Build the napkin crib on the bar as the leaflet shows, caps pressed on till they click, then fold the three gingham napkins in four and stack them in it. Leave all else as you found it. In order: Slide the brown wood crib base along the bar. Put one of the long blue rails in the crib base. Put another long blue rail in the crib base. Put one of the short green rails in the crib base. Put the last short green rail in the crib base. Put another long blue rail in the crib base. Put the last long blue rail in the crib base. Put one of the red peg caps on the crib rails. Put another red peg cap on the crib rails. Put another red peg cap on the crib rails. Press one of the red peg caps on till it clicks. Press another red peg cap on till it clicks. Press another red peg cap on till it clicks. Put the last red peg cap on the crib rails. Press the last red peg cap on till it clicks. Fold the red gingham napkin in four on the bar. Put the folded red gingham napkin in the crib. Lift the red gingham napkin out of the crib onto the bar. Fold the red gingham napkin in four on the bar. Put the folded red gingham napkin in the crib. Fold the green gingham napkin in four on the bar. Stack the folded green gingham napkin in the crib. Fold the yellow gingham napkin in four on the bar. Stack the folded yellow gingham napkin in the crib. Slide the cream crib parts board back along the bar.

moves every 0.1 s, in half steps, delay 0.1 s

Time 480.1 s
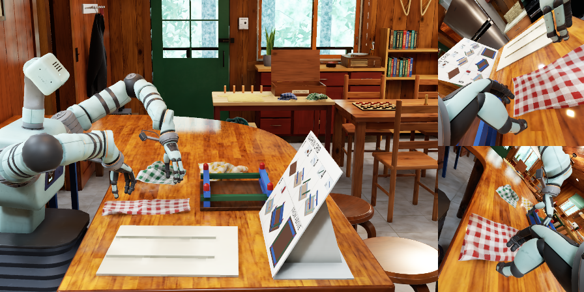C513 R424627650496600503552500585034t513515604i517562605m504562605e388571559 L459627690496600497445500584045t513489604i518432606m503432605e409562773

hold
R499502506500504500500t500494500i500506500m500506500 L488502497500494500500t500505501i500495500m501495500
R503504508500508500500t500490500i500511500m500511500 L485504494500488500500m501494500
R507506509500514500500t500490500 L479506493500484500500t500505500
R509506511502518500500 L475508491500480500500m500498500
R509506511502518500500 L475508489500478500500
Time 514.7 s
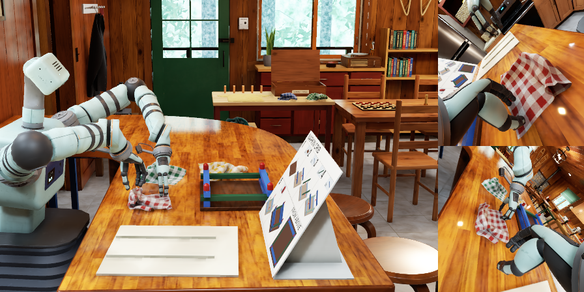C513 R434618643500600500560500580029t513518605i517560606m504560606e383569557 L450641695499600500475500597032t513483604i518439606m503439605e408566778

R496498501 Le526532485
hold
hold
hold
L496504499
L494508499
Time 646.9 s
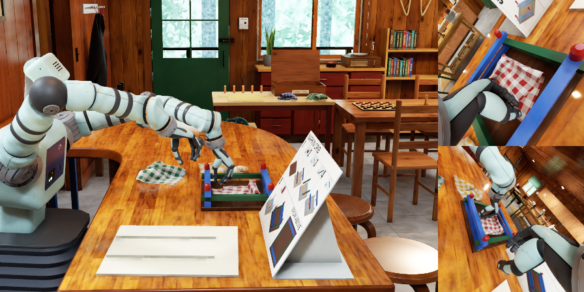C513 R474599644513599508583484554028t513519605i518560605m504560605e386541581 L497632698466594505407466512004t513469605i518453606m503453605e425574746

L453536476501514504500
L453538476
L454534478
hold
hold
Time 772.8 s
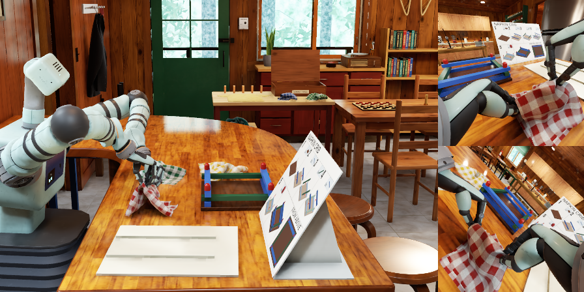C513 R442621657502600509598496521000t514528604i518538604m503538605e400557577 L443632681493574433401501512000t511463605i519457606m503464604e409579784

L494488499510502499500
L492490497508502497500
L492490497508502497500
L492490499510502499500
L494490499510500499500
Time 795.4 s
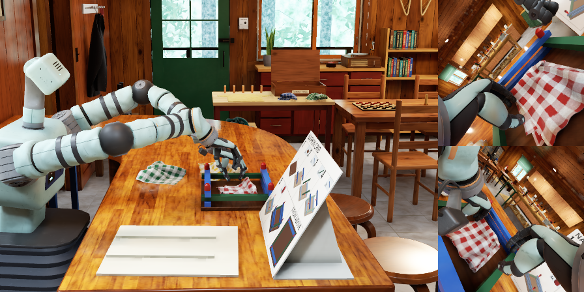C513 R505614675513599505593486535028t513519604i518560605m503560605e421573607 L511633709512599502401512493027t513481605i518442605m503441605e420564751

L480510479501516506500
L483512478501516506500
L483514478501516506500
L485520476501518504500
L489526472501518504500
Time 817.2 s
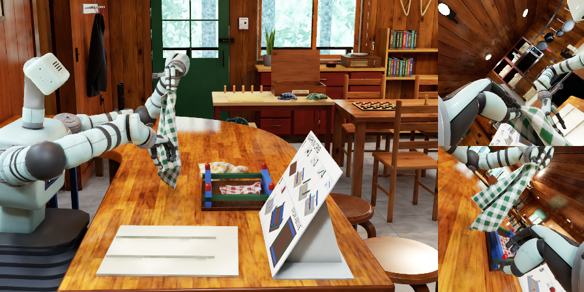C513 R457603650521594527556466575029t513519604i518560605m503560605e390575558 L458554694500571430499570571000t512470605i518461604m503462605e418592774

R485502508502488486500t500492500
R483500510502486484500
R482500512502486484500
R482502512502484484500
R482502512502484482500
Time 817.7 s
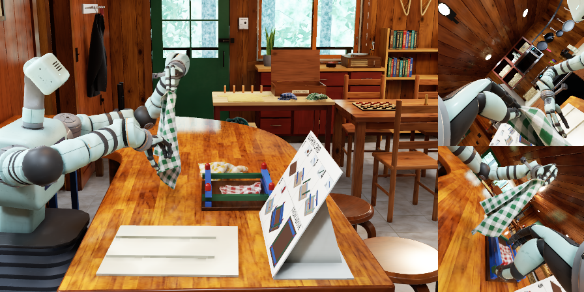C513 R454603653529590532541458581045t512510604i518568605m503569605e389577557 L458554694500571430499570571000t512470605i518461604m503462605e418592774

R482502512502486482500
R482502512502486482500
R482502512502484484500
R482502514502484484500
R482502514502486482500
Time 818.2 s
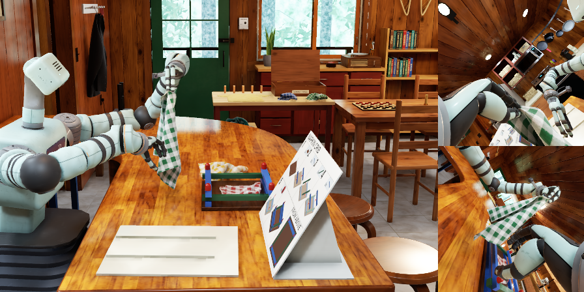C513 R451603655538584539521451585046t512510604i518568605m503569605e388582555 L458554694500571430499570571000t512470605i518461604m503462605e418592774

R482502512502486482500
R482502512502486482500
R482502512502486482500
R484502512502486482500
R484502512502486484500
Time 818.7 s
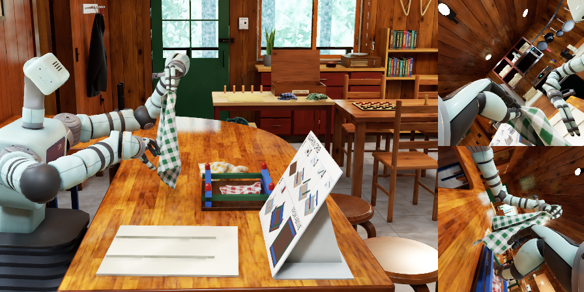C513 R448604658546576547500447585046t512510604i518568605m503569605e388587554 L458554694500571430499570571000t512470605i518461604m503462605e418592774

R484502512502486484500
R484502512500486482500
R485502510500484482500
R485500510502484482500e536562521
R485502510502486482500e535560525
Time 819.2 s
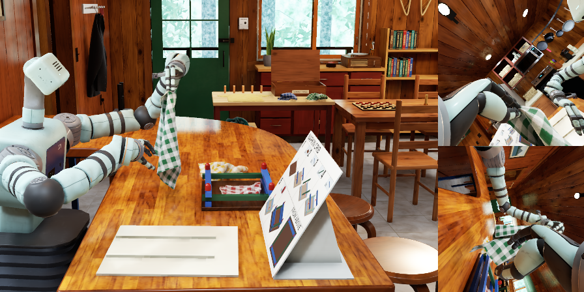C513 R445604660549568555479448583046t512510604i518568605m503569605e389596554 L458554694500571430499570571000t512470605i518461604m503462605e418592774

R485502510502486482500
R485500510502486482500
R487502510502486482500
R487502510502486482500
R488502513502486482500
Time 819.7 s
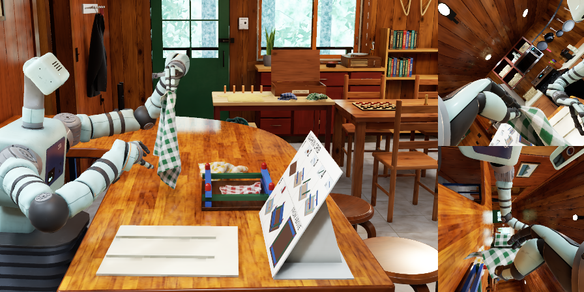C513 R442604663551558564459451577046t512510604i518568605m503569605e391606555 L458554694500571430499570571000t512470605i518461604m503462605e418592774

R490502515502486484500
R490502515500486484500
R490502517500486482500
R492502517502486482500
R494502515502486482500
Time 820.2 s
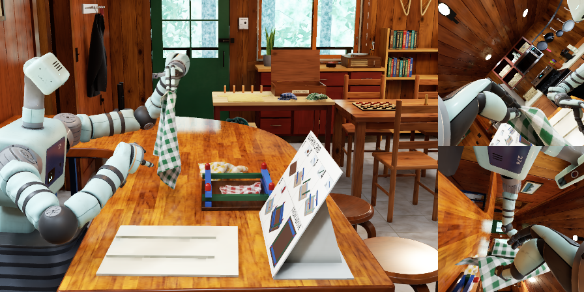C513 R441605667550549572441458569046t512510604i518568605m503569605e395615560 L458554694500571430499570571000t512470605i518461604m503462605e418592774

R492502515502486484500
R492502517502486484500
R492502517502486482500
R492502515502486482500
R492502515500486484500
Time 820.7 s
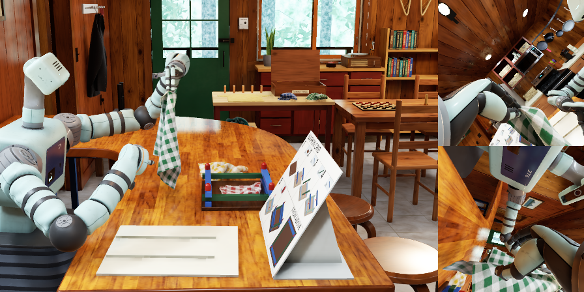C513 R439605672546539580426468559046t512510604i518568605m503569605e399623566 L458554694500571430499570571000t512470605i518461604m503462605e418592774

R492502517500486484500
R492502517502484482500
R492502515502484482500
R492502515502486484500e527510540
R492504517500486484500
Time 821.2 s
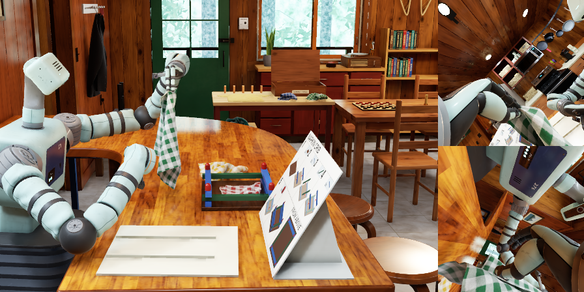C513 R438606676539530587414480546046t512510604i518568605m503569605e403627573 L458554694500571430499570571000t512470605i518461604m503462605e418592774

R492502517500486482500
R494502517502486482500
R492504515502486484500
R494504517500486484500
R506502529500488486500
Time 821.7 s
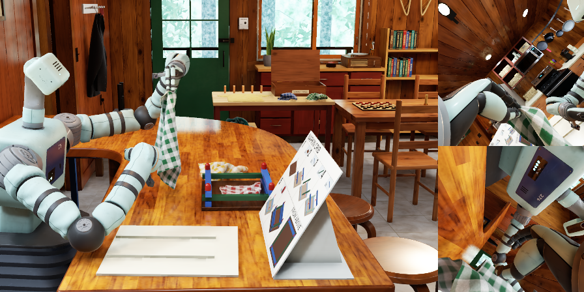C513 R437606681531523592406494533046t512510604i518568605m503569605e407629579 L458554694500571430499570571000t512470605i518461604m503462605e418592774

R517502540501492490500
R523504541501496494500
R524504537
R517502528
R510502517
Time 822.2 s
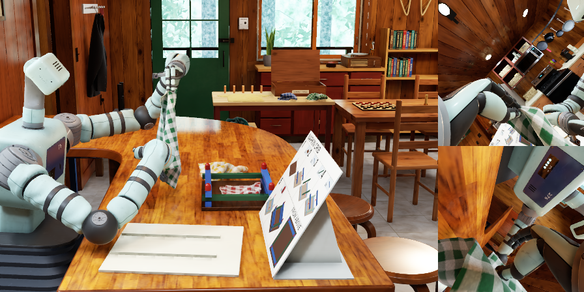C513 R443607691527521594404500527046t512510604i518568605m503569605e413628590 L458554694500571430499570571000t512470605i518461604m503462605e418592774

hold
hold
R496500499
hold
hold
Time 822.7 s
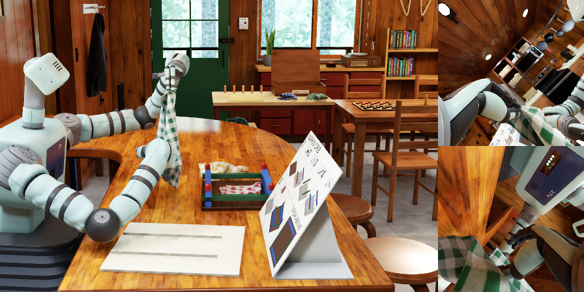C513 R444607692527521594404500528046t512510604i518568605m503569605e414628592 L458554694500571430499570571000t512470605i518461604m503462605e418592774

hold
hold
hold
hold
hold
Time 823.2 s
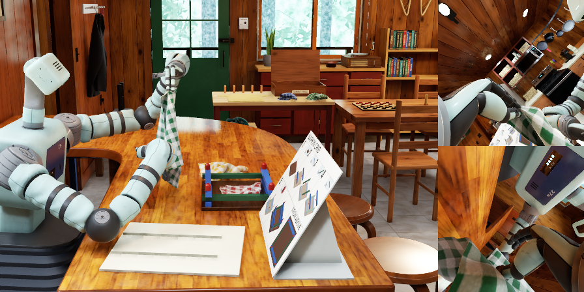C513 R444607692527521594404500528046t512510604i518568605m503569605e414628592 L458554694500571430499570571000t512470605i518461604m503462605e418592774

hold
hold
hold
hold
hold
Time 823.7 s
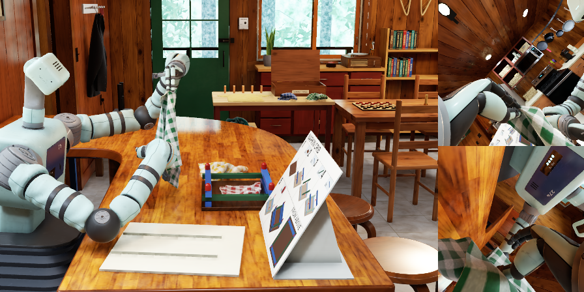C513 R444607692527521594404500528046t512510604i518568605m503569605e414628592 L458554694500571430499570571000t512470605i518461604m503462605e418592774

hold
hold
hold
hold
hold
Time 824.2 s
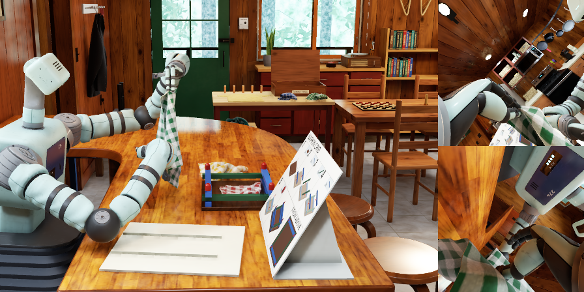C513 R444607692527521594404500528046t512510604i518568605m503569605e414628592 L458554694500571430499570571000t512470605i518461604m503462605e418592774

hold
hold
hold
hold
hold
hold
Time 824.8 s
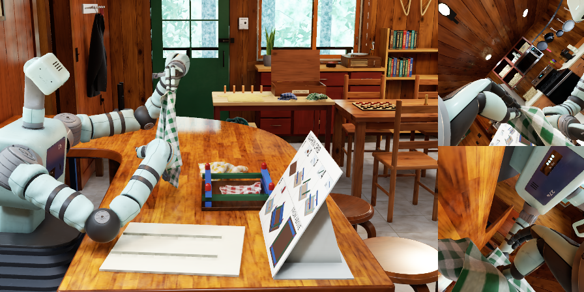C513 R444607692527521594404500528046t512510604i518568605m503569605e414628592 L458554694500571430499570571000t512470605i518461604m503462605e418592774

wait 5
Re511478505
Re515452490
Re516440486
Re515440492
Re514444498
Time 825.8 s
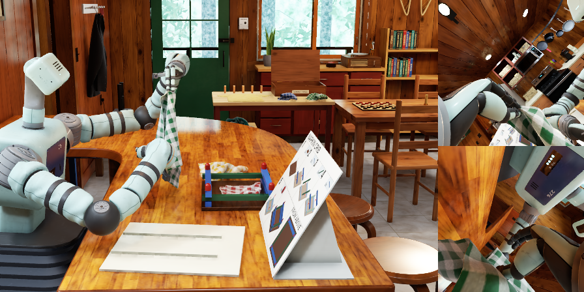C513 R444607692527521594404500528046t512510604i518568605m503569605e415619587 L458554694500571430499570571000t512470605i518461604m503462605e418592774

hold
hold
hold
hold
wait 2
R497502506
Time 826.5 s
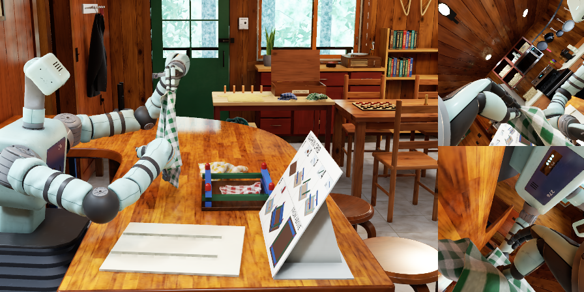C513 R444607692527521594404500528046t512510604i518568605m503569605e416611583 L458554694500571430499570571000t512470605i518461604m503462605e418592774

R500502512498500502500
R502504518496500501500
R503506523e520516551
R505506525496500499500e519522555
R505506523496498499500e517518555
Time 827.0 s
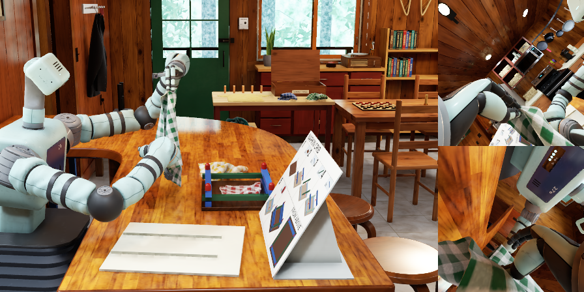C513 R446608697527523594404500527046t512510604i518568605m503569605e418611587 L458554694500571430499570571000t512470605i518461604m503462605e418592774

R502504516e514516548
R498502512498500502500e511516542
hold
hold
hold
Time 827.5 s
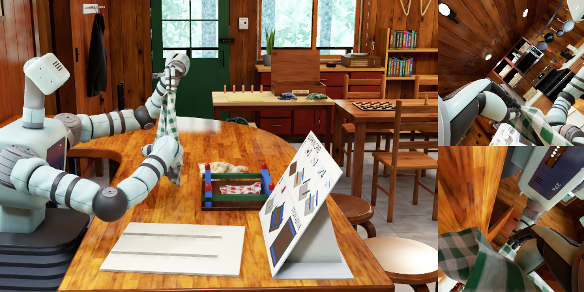C513 R447609700525525594403499526046t512510604i518568605m503569605e419614593 L458554694500571430499570571000t512470605i518461604m503462605e418592774

hold
hold
R496500499
hold
hold
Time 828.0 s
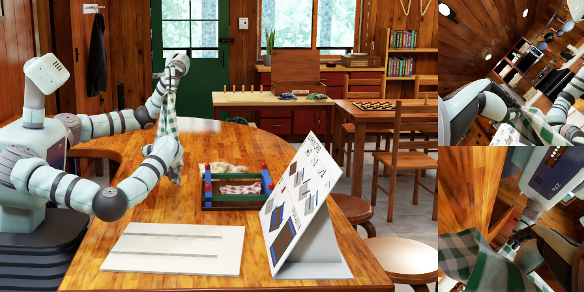C513 R447609700525525594404499526046t512510604i518568605m503569605e419614593 L458554694500571430499570571000t512470605i518461604m503462605e418592774

hold
hold
hold
hold
hold
R495496489496500499500t500498500i500503500m500502500
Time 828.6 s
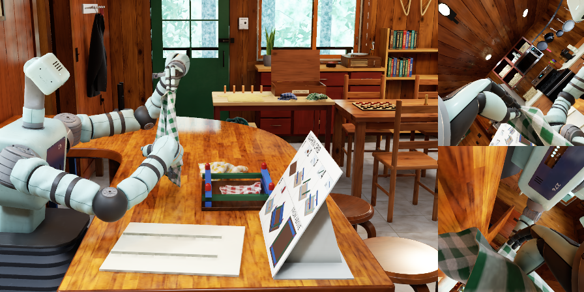C513 R447609700525525594404499526046t512510604i518568605m503569605e419614593 L458554694500571430499570571000t512470605i518461604m503462605e418592774

R493492479492500501500t500492500i500508500m500508500e506498515
R491490475490498503500t500491500i500509500m500509500e506498515
R493492477490498503500e508496517
R494496487492500501500e507498521
R494498497
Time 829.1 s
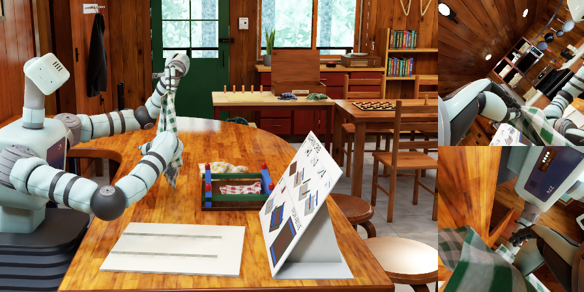C513 R446607695524531592403500525062t512502604i518577605m503577605e419612590 L458554694500571430499570571000t512470605i518461604m503462605e418592774

R496500503
R497504506e512518536
R499504510500500500500e511522542
R500506512e511520544
R498506514e511516544
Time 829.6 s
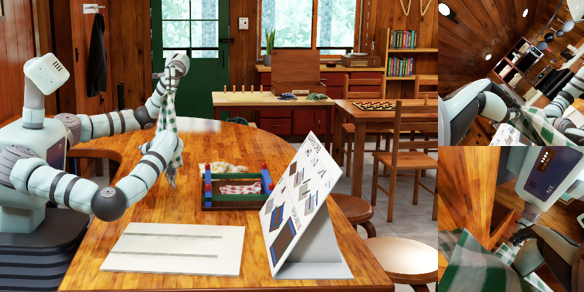C513 R447607696524533591403500525064t512501604i518578605m503578605e419613592 L458554694500571430499570571000t512470605i518461604m503462605e418592774

R498506514e511516544
R498504514e511516544
R497504510e509514539
R497502506
R496502501
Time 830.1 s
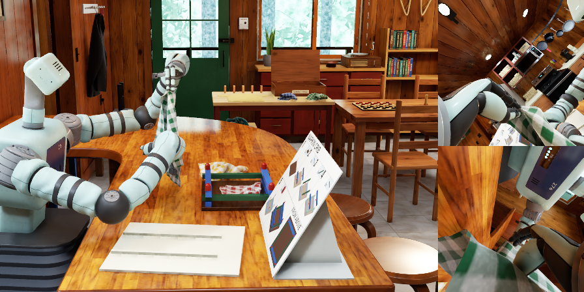C513 R448609699524533592403500525064t512501604i518578605m503578605e420617597 L458554694500571430499570571000t512470605i518461604m503462605e418592774

hold
hold
hold
hold
hold
